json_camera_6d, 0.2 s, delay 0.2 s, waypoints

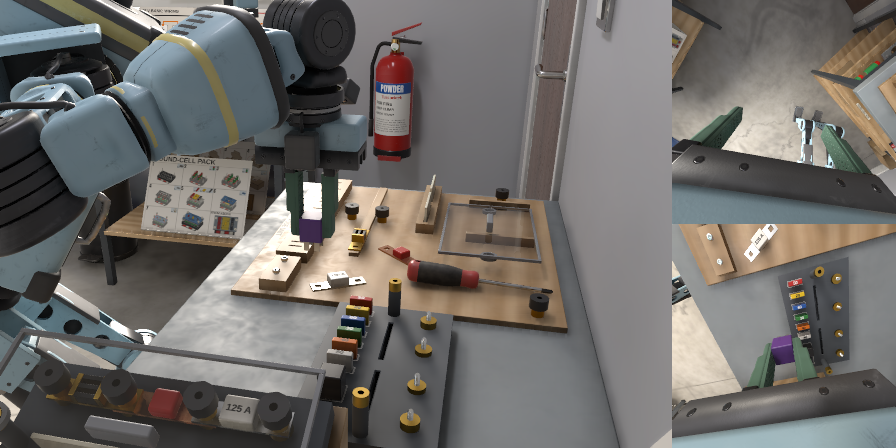R -26 0 722, 1 92 39, 97 9 -21, 25. L -209 -403 1490, 0 92 39, 32 37 -87, 110. Base. Camera 1255, 0 -92 -39
{"right": {"position": [-0.026, 0.000, 0.722], "rotation": [0.231, -0.383, 0.894, 0.973, 0.085, -0.214], "gripper": 0.025}, "left": {"position": [-0.209, -0.403, 1.490], "rotation": [0.947, -0.125, 0.295, 0.320, 0.368, -0.873], "gripper": 0.110}, "base": [0.000, 0.000, 0.000]}

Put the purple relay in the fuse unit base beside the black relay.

{"right": {"position": [-0.022, 0.018, 0.670], "rotation": [0.223, -0.378, 0.898, 0.975, 0.075, -0.210], "gripper": 0.000}, "left": {"position": [-0.209, -0.403, 1.490], "rotation": [0.947, -0.125, 0.295, 0.320, 0.369, -0.872], "gripper": 0.110}, "base": [0.000, 0.000, 0.000]}
